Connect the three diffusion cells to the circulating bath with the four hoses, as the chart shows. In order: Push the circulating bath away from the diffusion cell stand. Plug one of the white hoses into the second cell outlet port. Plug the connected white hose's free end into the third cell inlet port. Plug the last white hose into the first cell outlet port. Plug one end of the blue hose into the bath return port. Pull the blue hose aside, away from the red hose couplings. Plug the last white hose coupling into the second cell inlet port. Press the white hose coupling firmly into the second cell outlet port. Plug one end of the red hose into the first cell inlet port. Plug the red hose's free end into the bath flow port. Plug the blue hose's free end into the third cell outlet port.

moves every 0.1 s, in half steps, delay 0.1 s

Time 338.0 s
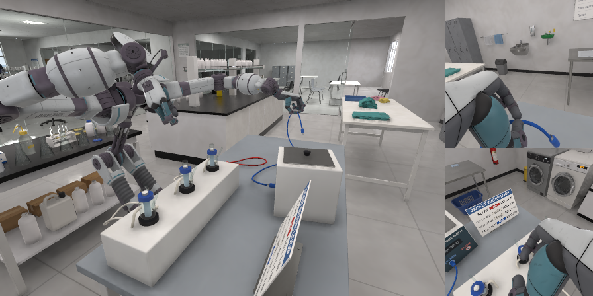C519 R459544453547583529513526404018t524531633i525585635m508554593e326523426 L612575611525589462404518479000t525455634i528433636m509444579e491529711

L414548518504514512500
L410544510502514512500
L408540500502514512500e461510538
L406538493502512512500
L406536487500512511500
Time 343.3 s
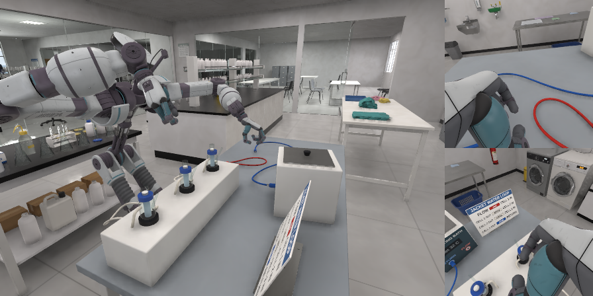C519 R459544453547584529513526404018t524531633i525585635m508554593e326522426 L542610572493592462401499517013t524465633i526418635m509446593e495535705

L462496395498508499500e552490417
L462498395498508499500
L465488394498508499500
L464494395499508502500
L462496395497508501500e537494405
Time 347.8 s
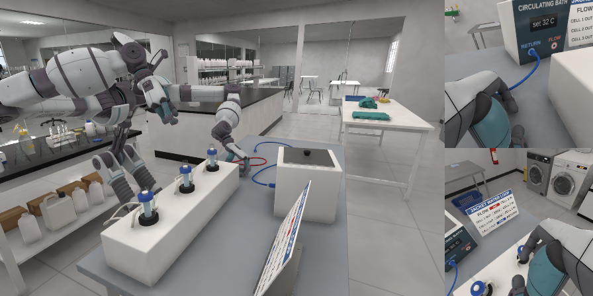C519 R459544453547584529513526404018t524531633i525585635m508554593e326523426 L514627507485591462407500536013t524466633i526418635m509446593e516544646

R524522544494500500500 L502444505t501499500i500501500m500500499
R536532568492500499500 L505414519499496502500t501497500i500503499m500500497
R543538581490500498500 L507406537499492504500t501495499i501505498m500501496e494442547
R548542590488500497500e591468497 L513406559499484508500t500499500i500501500m500500501e488442564
R548542592488498497500e603466502 L516414575498478510500i500501500m500500502e486452574
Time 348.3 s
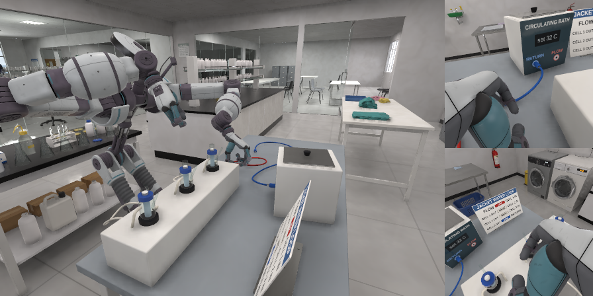C519 R467551467548585524513520403018t524531633i525585635m508554593e342518425 L516609512485591461405499532007t524462632i526422634m509446590e515532655

R548540592488498497500e611466507 L519422587497476512500t500502501i500498501m500499503e480462584
R548544592490500498500e620476511 L522432592499474513500i500499501e477470590
R550542591490500498500e629474521 L523434595500474511500e471472590
R548544590487500499500e636476530 L520436596498474510500e470474587
R548542590487500499500e638480537 L520436596498474510500e466478587
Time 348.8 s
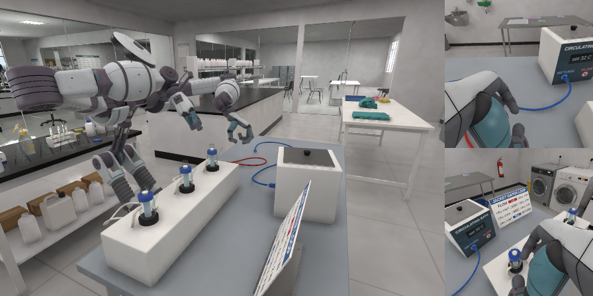C519 R480562491549586515514510401018t524531633i525585635m508554593e374511429 L521590535487589455401490510010t524463633i526420635m509446593e508524679

R548544590490500498500e637488545 L522436597498474510500e460482585
R547550587490500498500 L520434596498474510500e458484580
R543556581488500497500 L521434594499474508500e457486577
R537572570488500497500 L521434594499474508500e455492577
R530584559490500498500 L521436594497472507500e452492572
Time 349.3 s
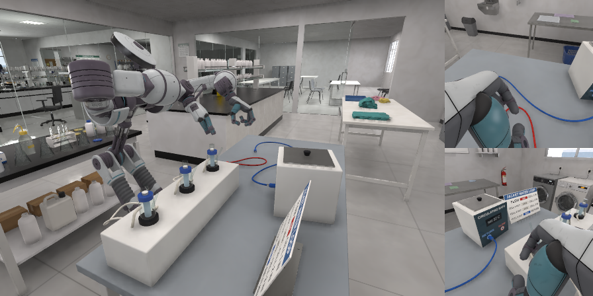C519 R491574511550586507514500401018t524531633i525585635m508554593e403510440 L525574557490586451402483489010t524463633i526420635m509446593e499521696

R521598540489500500500e588512556 L520436596497472507500
R512602524489500500500e571508549 L520434596498472506500
R505594510490500498500 L520434596498472506500
R500586506492500499500 L519436593498474506500
R499564502494500500500 L518438585499478504500
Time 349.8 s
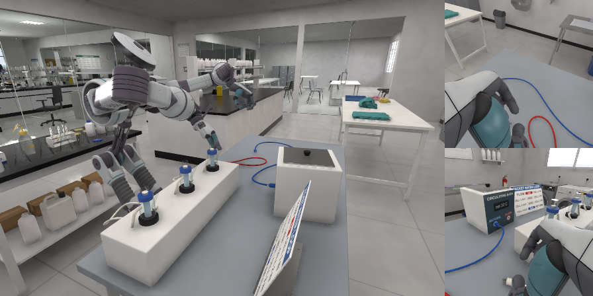C519 R496600521551586498514489402018t524531633i525585635m508554593e426518454 L531555584499584446410476464010t524463633i526420635m509446593e484521717

R500546500496500500500 L517448576499482502500
R500524500 L513460559
R500508500498500499500 L509472542
L506484522
hold
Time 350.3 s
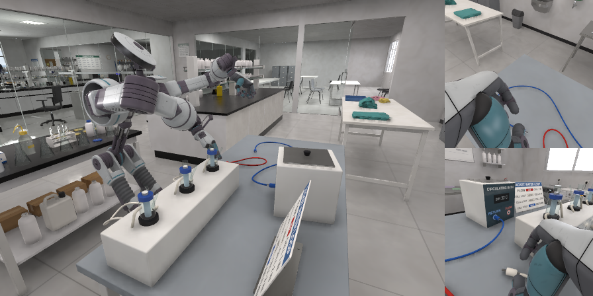C519 R496609521551586495514486402018t524531633i525585635m508554593e429522455 L535545599504583445414474456010t524463633i526420635m509446593e478524724

hold
hold
R513512488t500502500i500498500
R526524478500498500500t500501500i500498499m500500499
R536538469t500506499i501494498m500500497
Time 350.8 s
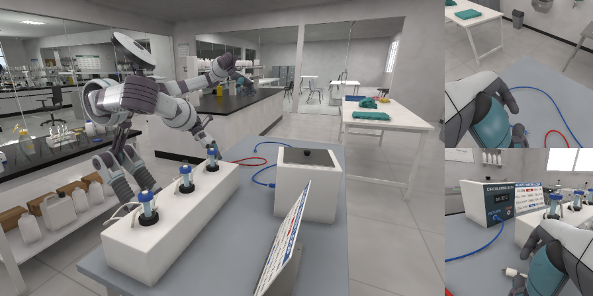C519 R497610519551586495514486402017t524531633i525584635m508554593e428524454 L535544600504584445414475455010t524463633i526420635m509446593e478524724

R537544465502496501500t500502500i500499500m500500499
R530544473t500504499i500496499m500500499
R517540483501498498500t500498501i500502501m500500502e501518498
R509532495t500499501 L499500502
R503524499
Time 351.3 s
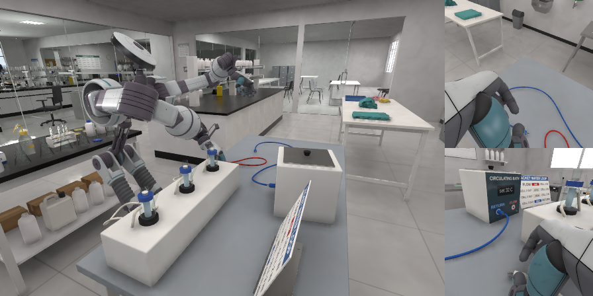C519 R504620513551586497516487402012t524535633i526581634m508554592e428528453 L535544600504584445414475455010t524463633i526420635m509446593e478524724

R500514500
hold
hold
hold
hold
R499504502
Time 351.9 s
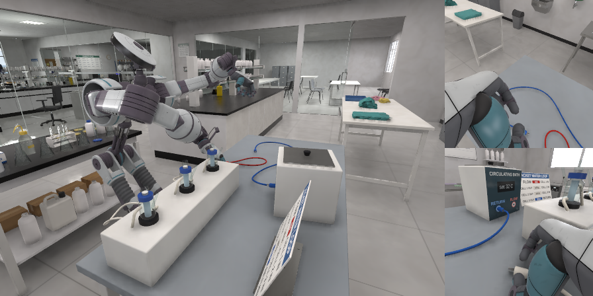C519 R505624512551586497516486402014t524534634i526583635m508554593e428530453 L535544600504584445414475455010t524463633i526420635m509446593e478524724

R499508502
R500512500
R500510500
R500510500
R500510500
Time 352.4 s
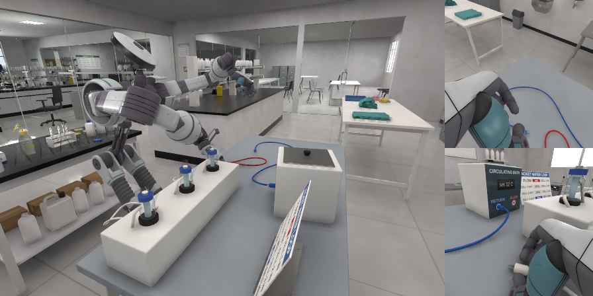C519 R505626513551586497516486402014t524534634i526583635m508554593e429532454 L535544600504584445414475455010t524463633i526420635m509446593e478524724

R500512500
R500500500t500499500
hold
Rt499499500
hold
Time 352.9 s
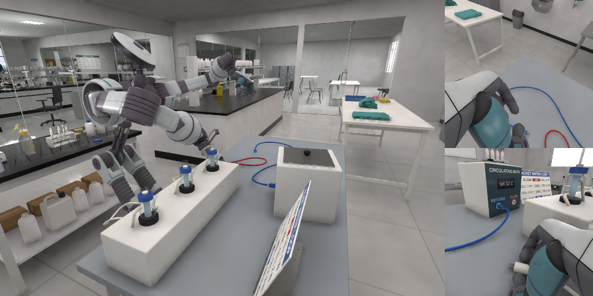C519 R505627513551586497516487402014t525534633i526583635m508554593e429532454 L535544600504584445414475455010t524463633i526420635m509446593e478524724

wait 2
Rt500501500i500498500
Rt500505500i500495500
hold
Ri501495500
Ri501495500
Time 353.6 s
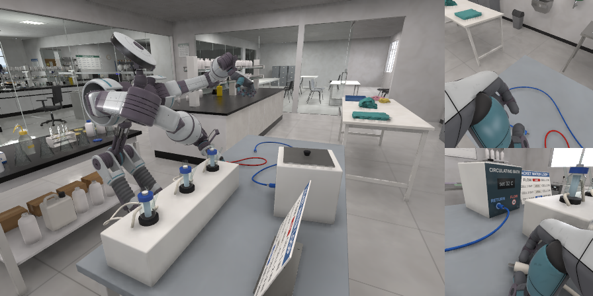C519 R505627513551586497516486402007t524538633i526578635m508554593e429532454 L535544600504584445414475455010t524463633i526420635m509446593e478524724

Ri501495500
Rt500501500i500495500
Rt500503500i499500500
Rt500504500
Rt500503499i501497499m500500499
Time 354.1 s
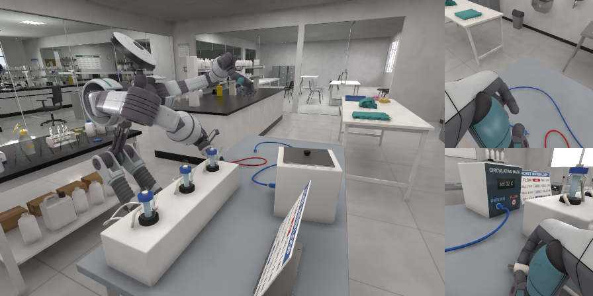C519 R505626513551586497516486402003t524541633i527574635m508554593e429532454 L535544600504584445414475455010t524463633i526420635m509446593e478524724

Rt501505497i502491496m500499496
Rt501508495i502488494
Rm500500496
R500502500t500509497i501491496m500500496
Rt500505499i501494498m500500496
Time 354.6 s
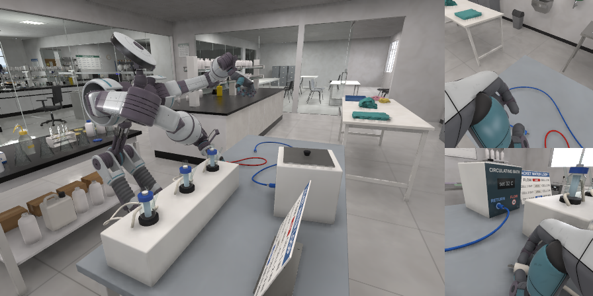C519 R505627513551586497516486402002t525541632i527572635m509554589e429532454 L535544600504584445414475455010t524463633i526420635m509446593e478524724

Rt500504499i501495498m500500496
Ri501494497m500500496
Rt500506498i501493497m500500496
Rt500507497i501492496m500500496
Rt501508497i502491496
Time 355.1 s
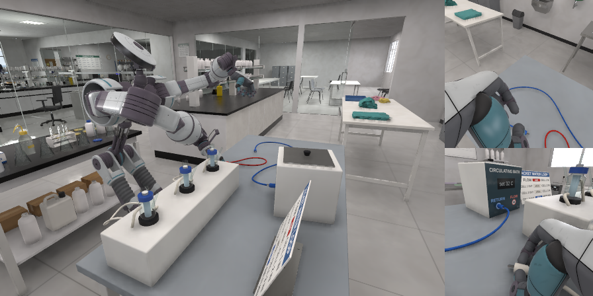C519 R505627513551586497516486402002t524541633i527572635m509554582e429532454 L535544600504584445414475455010t524463633i526420635m509446593e478524724

Rt501509496i502490495m500501498
Rt501510496i502489495m500502498
Ri502489494
R500496500 L500500496
R500474500t501511495 L496504473501506503500
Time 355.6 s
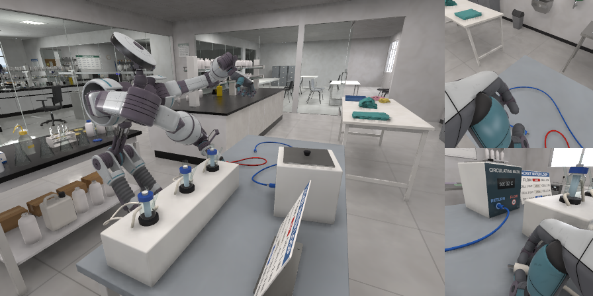C519 R504627513551586497516486402003t525541633i527572636m509556579e429532454 L535544600504584445414475455010t524463633i526420635m509446593e478524724

R497448501500502500500t501509496i502490495 L491506447504512506500
R487430506505504504500t500506498i501493497 L487510418506518507500
R474430511512506507500t500504498i501495497 L486512400508522507500e556464428
R469444514523510511500t500505498i501494497 L483514390507524509500e558462418
R466466515530512516500t500506497i501493496 L482512388505526509500e555464416
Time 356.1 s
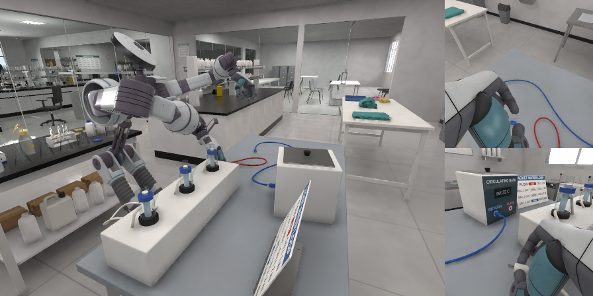C519 R501612515549587500513493401003t524541633i527572636m509556579e425525451 L532547582492586450410472467010t524463633i526420635m509446593e487518713

R466478515532514517500t500508497i501492496 L483514386505526510500
R464484516533516520500t501509496i502491495 L482514388505526510500
R461490517533516520500t501510496i502490494e466504476 L484516388503526508500e546480406
R461492517533516520500t501511495i502489493e466504476 L484514388502526507500
R456494515531516519500 L481512389502526507500
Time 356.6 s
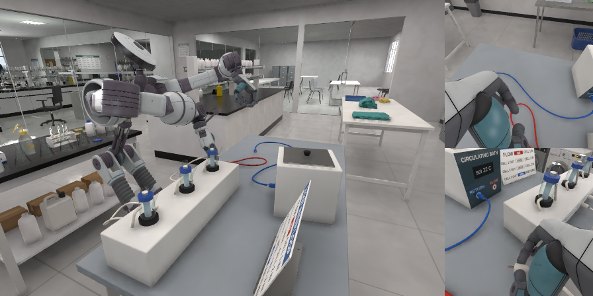C519 R491608520536591520498522403003t524541633i527572636m509556579e416524445 L526550553473587458407465487010t524463633i526420635m509446593e501511689

R453494511531518519500 L479512389502526507500
R449498504533518520500 L482516388502526507500
R449496493533518520500 L484514388500526506500
R445498481531518521500 L482516388499526508500e521502397
R443500469531520521500e417514459 L479514389497524507500
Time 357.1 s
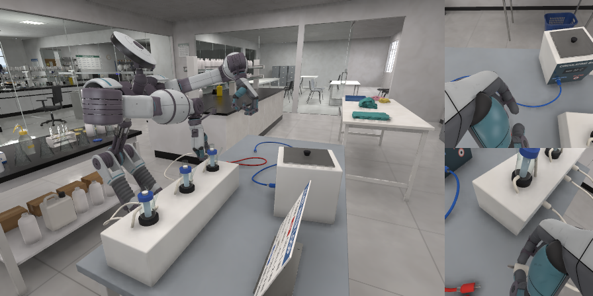C519 R478606522527587541477547414003t524541633i527572635m509556579e405528437 L521554524458585468409458508010t524463633i526420635m509446593e510509662

R444500452529522520500 L479514389498526506500
R446498436529522520500 L479512389498526506500
R445504420525522518500 L480516387498526506500
R445504410519522516500t501510496i502490494 L482516388496526505500
R442502406509522510500t501509497i502491495e385508476 L480516387495526507500
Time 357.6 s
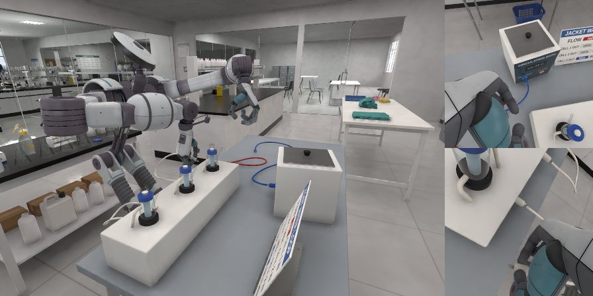C519 R463606507523580556454559434003t524541633i527572635m509556579e380533427 L515558495446582479417453530010t524463633i526420635m509446593e513512633

R442500406500518504500t500505498i501494497e390502485 L479514389493524506500e488522388
R443500411489514496500e392500490 L479516391494524504500
R442502413480512490500t501506497i501493496e389504493 L481512391494526504500
R443502415474510483500t501505498i501494497e389504499 L479516389493526506500
R446502419469508479500t501506498i501493496 L480518387491526505500
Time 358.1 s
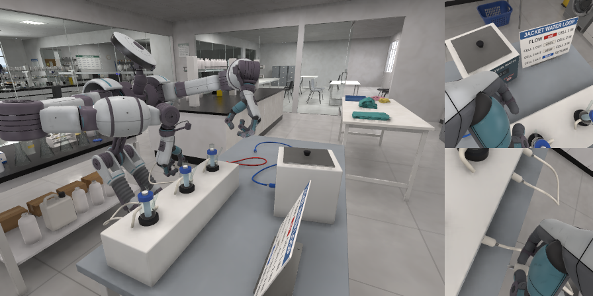C519 R447606480534583545446556437003t524541633i527572636m509556579e344535423 L509562464437577492431450553010t524463633i526420635m509446593e508521596

R452502425468506477500t500505498i501494497 L479516389491524505500
R458508432469504475500t501506498i502493496 L481516391490524503500
R468516440469504475500t501508497i502492495 L481530396490524503500
R477522444469502475500t501509496i502490494 L482546403490522503500
R493532452473500476500t501511496i502489494 L486570421492516503500
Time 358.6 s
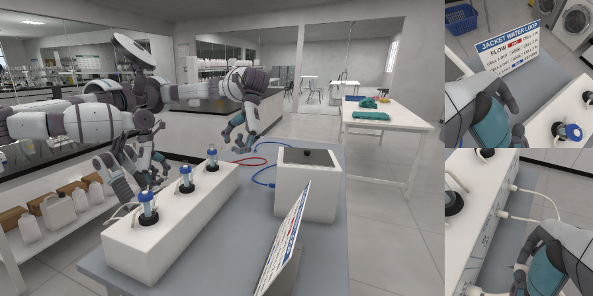C519 R438608463552583523454549426003t524541633i528572635m509556579e323539425 L504567438433575501446451569010t524463633i526420635m509446593e495528569

R507540460478500479500 L490590442496510500500
R519542473486502486500e504504500 L497596469
R523536485t501511495 L501588486
R519520495 L505570498498498499500
Rt501509496 L502554501
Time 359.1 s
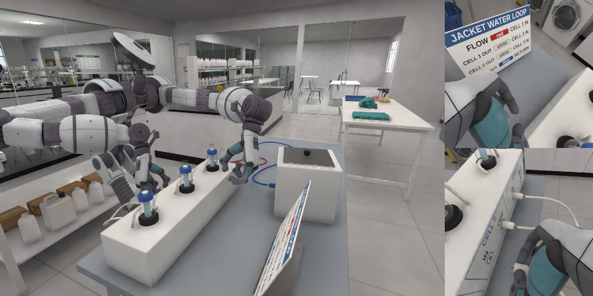C519 R441617455561578512460544420003t525541633i528572636m509556579e317542427 L502589428433574503452453574010t524463633i526420635m509446593e480540551

Rt500506498i500493496 L502526501
R498500499t501504498i500494497
Rt500504498
hold
hold
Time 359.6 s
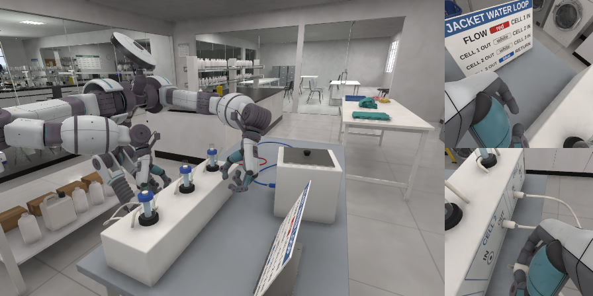C519 R441618454562578511459544420003t524540633i527572636m509556579e318542426 L502594428433574503451453574010t524463633i526420635m509446593e481544551

hold
L500500500
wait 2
R509498493 L500516500
R518498486501500503500 L499534497
R524498482502500505500 L499544497
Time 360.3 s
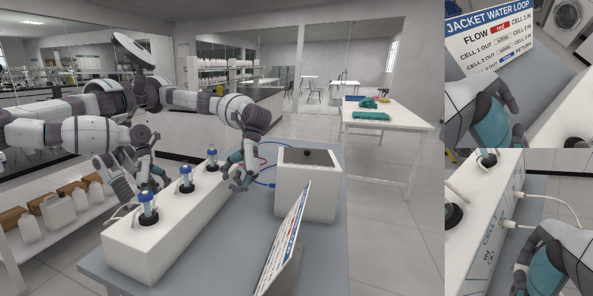C519 R442618453561578511459544420003t524540633i527572636m509556579e320542426 L502596428433574503451453574010t524463633i526420635m509446593e481545551

R525498480502500505500 L499544497
R522498483 L499544497
R518498486501502503500 L496542499
R514498493 L496544499
R511500494 L498542499
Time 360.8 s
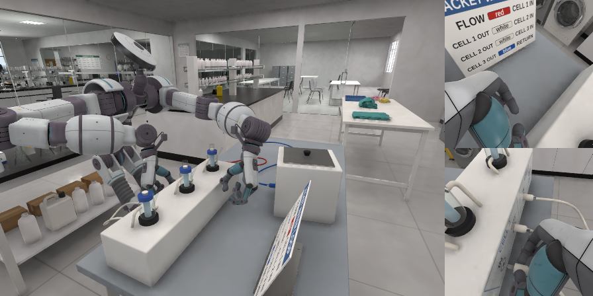C519 R448617449559580512457544421003t524540633i527572636m509556579e325541425 L502607427433574503451453574010t524463633i526420635m509446593e479551550

R508500497 L498536499
R506500496 L493528502
R508500497 L490518505
R508500497 L490508505
Rt501505498 L494502504
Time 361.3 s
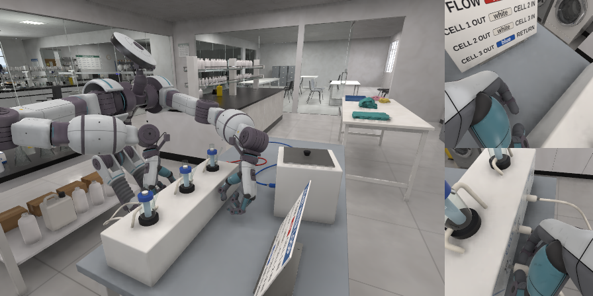C519 R449618448559580512457544421003t524540633i527572636m509556579e327541425 L500615427433574503451453574010t524463633i526420635m509446593e479555551

Rt502506498i501493496 L497500501
Rt502508497i501492495
Rt502509497i502491495
R503500497t502513495i502488493m500500501
R508500497497502501500t503521490i504480487 L495500502
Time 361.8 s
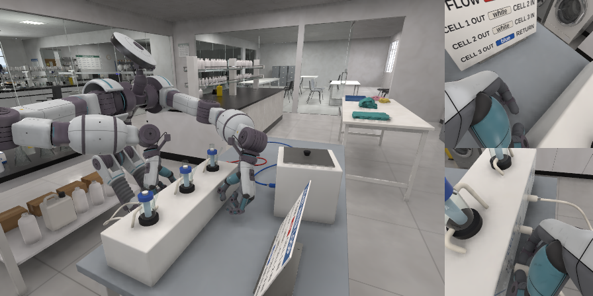C519 R450617448559580512457544421003t524540633i527572635m509556579e327541424 L500615428433574503451453574009t524462633i526420635m509446593e481555552

R515498495496506505500t504526486i505476483 L490500503
R520498493493508508500 L490502505t500503501
R521498491490508509500t505526486i505474483m500500499 L488504504t500505502
R519496490488508508500i505474482 L486504503t499507503
R521496489486508509500t506526485i505474482 L484504502t499509503
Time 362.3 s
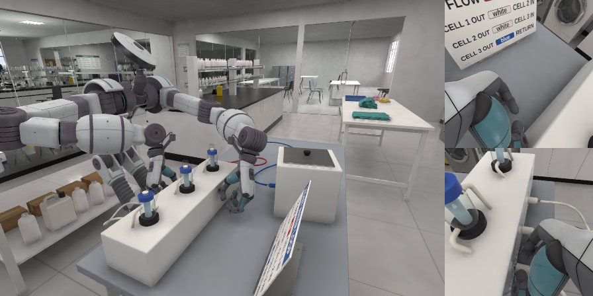C519 R452618447555584505451537421002t521542633i527572636m509556579e336541423 L499614429432573503452452573004t525457631i526420635m509446593e482555553

R523498490485508511500 L483506500t499512504
R521498491483508510500 L482508502t499515505
R521498489484506507500 L480508501t499517506
R521496489488502504500 L478510502498498495500t499520506
R521496489492500503500 L477510499
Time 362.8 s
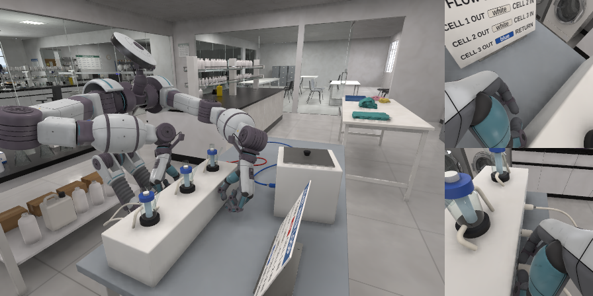C519 R453617446548587492444523421002t520542632i527573636m509556579e347541423 L499613430431572504453451573000t525452630i526420635m509446593e482555554

Lt499526507
Lt499528508
R520496488 Lt500525508
Lt500527508
Lt499535507
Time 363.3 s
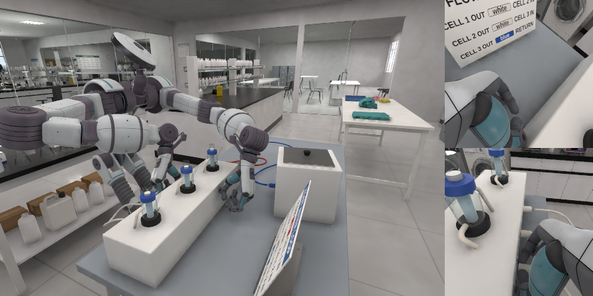C519 R453618446546588489443520420001t520543632i527573637m509556579e349540422 L499613430430571505454450573000t525452630i526420635m509446593e481555553

R519496490503500497500 Lt500535507
R519498490509500493500 Lt500532506
R521498489514498491500 Lt500530506
R497496503498500499500 L495496502500500500500t502537505i499493500
R499496502492500503500 L507504503501494498500t507540506
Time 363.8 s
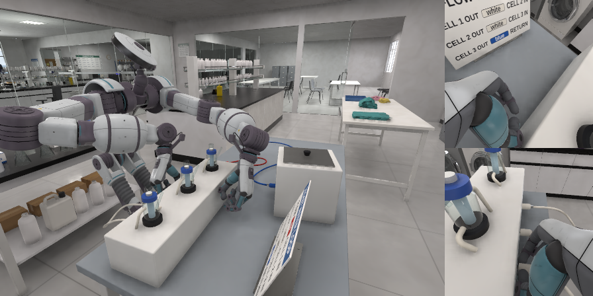C519 R453617446549587494443527422001t519543632i527574636m509556579e345541423 L495611430429569510461449577000t515446628i526420635m509445593e476554548

Lt515540507
Lt517530504
Lt513521501
Lt511514499
hold
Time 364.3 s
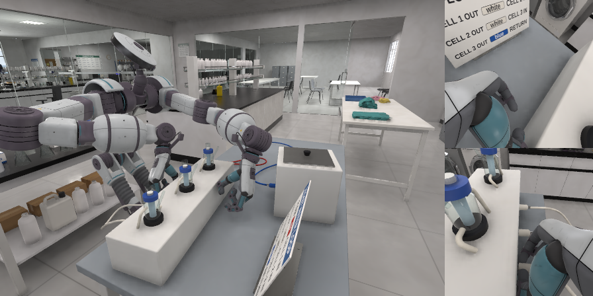C519 R451617447547588491442522421001t519544632i527574637m509556579e346541423 L499612431428569509460448576021t522471634i525413635m509446593e477554548

R510498495t508522488i506474483 L489496489t510511499
R504498500t507519491i504477486 L498488484
R497498503t507516492i504479488 L509480478t508509500
R489498506t507514493i504481489 L510480480
R489498506t505513494i502483490 Lt499499500
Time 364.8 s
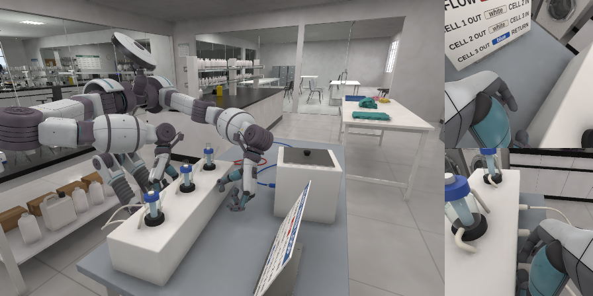C519 R451617447547588491443523421001t521543632i528573637m509556579e346541423 L500610429428569508459449576029t530479632i525413635m509446593e472552544

R491498507t504512494i502486492 Lt495492501e485494488
Rt504512495i503488493 Lt495490500
Rt503512494 Lt496492500
hold
Lt498499501
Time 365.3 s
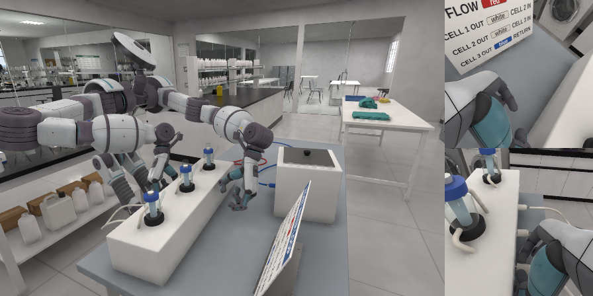C519 R450617447547588491443523421002t522542633i528572637m509556579e345541423 L501609428430571507457450575021t525471633i525413635m509446593e468550540

R496498505
L501498503
hold
hold
hold
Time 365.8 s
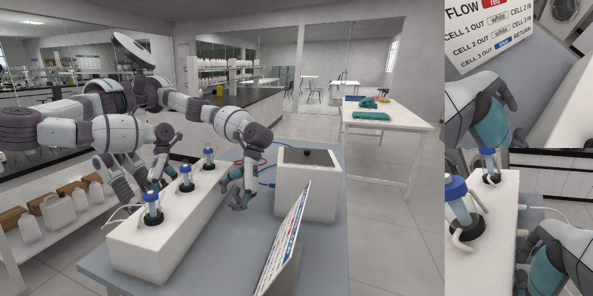C519 R450617447547588491443523421002t522542633i529572637m509556579e345541423 L501609428430571507456450575021t524471634i525413635m509446593e469550541

R500500500
L500498500
hold
hold
Rt502510495i500489494
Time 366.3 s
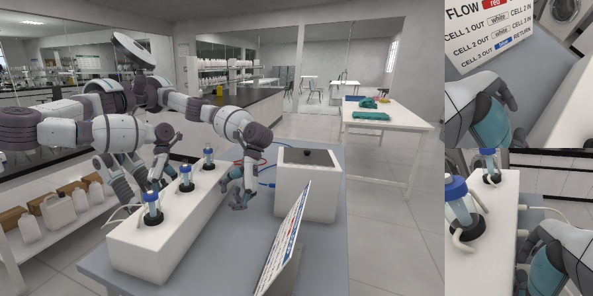C519 R450617447547588491443523421002t522542633i529572637m509556579e345541423 L501609428430571507456450575021t524471634i525413635m509446593e468550541

Rt501504498i500495498
Rt501500500i501500500
Rt501499500i501501500
R499500502
Rt500498500i500501500
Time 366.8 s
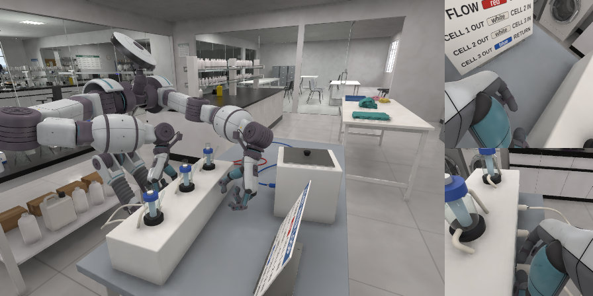C519 R450617447547588491443523421004t522541633i528574637m509556579e345541423 L501609428430571507456450575021t524471634i525413635m509446593e468550541

Rt500497500i500502500
Rt501493500i500507499m500499503
Rt502491502i499511498m500498508
Rt503492501i498507498m500498509
Ri498502499m500499509 L500500500
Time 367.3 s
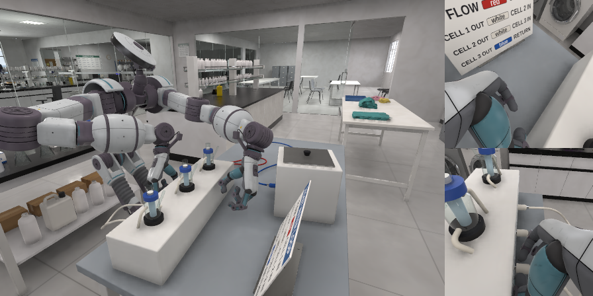C519 R450617448547588491443523421014t522534634i528582636m509554584e345541423 L501609428430571507456450575021t524471634i525413635m509446593e468550540

Rt503497500m500500506
Rt503498500i499498500m500501504
Rt503498500m500501503
R503498499500500500500
R495500502504494495500t503499500
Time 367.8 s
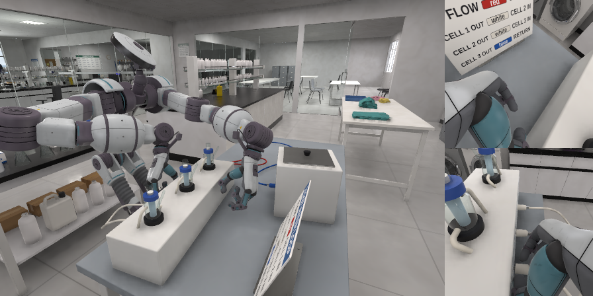C519 R450617448547588491443523421016t523532633i526582635m509554592e345541423 L501609428430571507456450575021t524471634i525413635m509446593e468550540

R484500507511486489500t503499500
R476502508517482485500
R474502507517480483500t499502500
R476502506516480482500t498504500
R480502507515480484500
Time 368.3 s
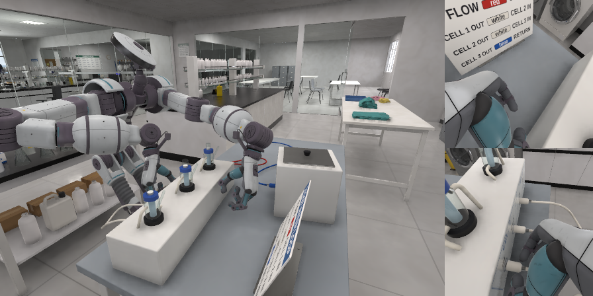C519 R446618450556582507457536417016t526532633i526582635m509555593e329542424 L501609428430571507456450575021t524471634i525413635m509446593e468550540

R486502503511486489500
hold
R500500500501498498500
hold
hold
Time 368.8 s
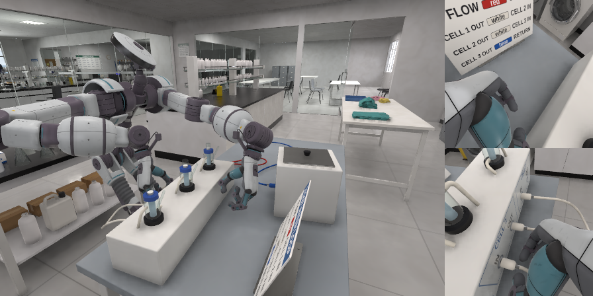C519 R444618451561578517467544416013t524534633i526582635m509555593e316543427 L501609428430571507456450575021t524471634i525413635m509446593e468550540

R501500503 L503500503e521504519 B500500499
R505500504500498500500 L506498507500498500500 B500500497
R510500508 L514500514 B501500495
R515498512500496500500 L517500517500496500500 B502500492
R518500514500496500500 L522500521500496500500 B502500490
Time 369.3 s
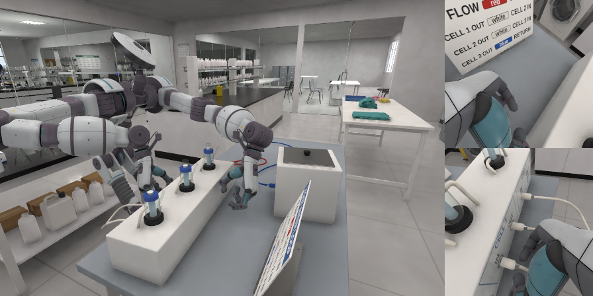C519 R444618451561578517467544416013t524534633i526582635m509555593e316543427 L502609428430571507456450575021t524471634i525413635m509446593e474551544

R522500515500496500500 L526500527499496502500 B502500488
R524500520500494500500 L530500533499494502500 B503500486
R527500524500494500500 L534500539500492500500 B503500484
R531500525500492500500 L537500543500492500500 B503500482
R535500527500492500500e541494488 L540500546500492500500 B504500481
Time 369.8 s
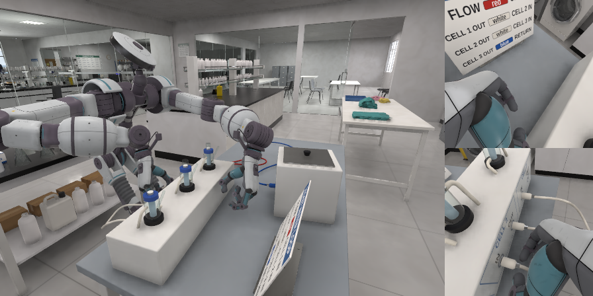C519 R444618452560578517467543416013t524534633i526582635m509555593e317543426 L502609429430571507456450574021t524471634i525413635m509446593e489553552

R534500528500492500500e546490488 L543500549499492502500 B504500479
R538500530500492500500e546496488 L547500551499492502500 B504500478
R541500533500490500500e549502489 L548502553500490500500 B504500477
R540500535500490500500e549502489 L547496555500490500500 B505500476
R540502535500490500500e552498488 L548502558500490500500 B505500475
